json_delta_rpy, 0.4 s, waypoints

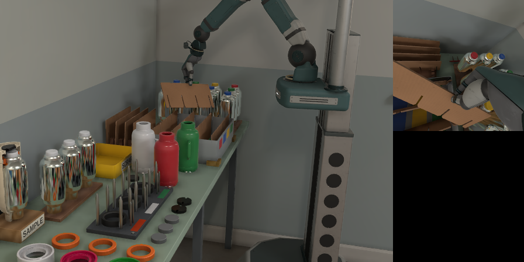R 542 -192 247, -14 40 -91, 57 -71 -40, 0, tips 14 40 123, 16 52 126, 7 45 63. Base. Camera 312 2149 689, 8 -96 -27, -100 -9 4

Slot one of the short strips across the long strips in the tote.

{"arm": {"position": {"x": -55.0, "y": -46.3, "z": -15.9}, "rotation": {"roll": 5.4, "pitch": 8.4, "yaw": -23.1}, "thumb": {"thumb_x": 4.8, "thumb_y": 29.9, "thumb_z": -16.0}, "index": {"index_x": 6.9, "index_y": -31.3, "index_z": -17.9}, "middle": {"middle_x": 0.0, "middle_y": 0.0, "middle_z": -0.1}}, "base": {"forward": -0.1, "left": 0.0, "turn_left": 0.0}}
